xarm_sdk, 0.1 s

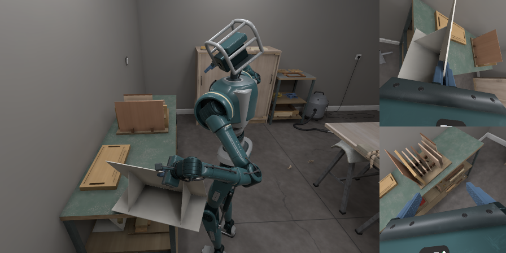R 326 -402 463, 71 0 -71, -1 -100 -1, 110. L 155 508 255, 78 -20 -60, 18 -84 51, 3. Base. Camera -244 1031 840, 40 -78 -49, -89 -45 0
right.set_servo_cartesian([325.7, -401.9, 462.6, -179.3, -44.9, -0.9])
right.set_gripper_position(850)
left.set_servo_cartesian([155.3, 507.8, 255.0, 139.7, -38.1, 39.7])
left.set_gripper_position(22)
base.move(0.0, 0.0, 0.0)

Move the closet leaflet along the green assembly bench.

right.set_servo_cartesian([325.8, -402.2, 462.6, -179.3, -45.0, -0.9])
left.set_servo_cartesian([157.0, 510.3, 255.9, 139.1, -38.2, 47.6])
left.set_gripper_position(0)
base.move(0.0, -0.1, 0.0)
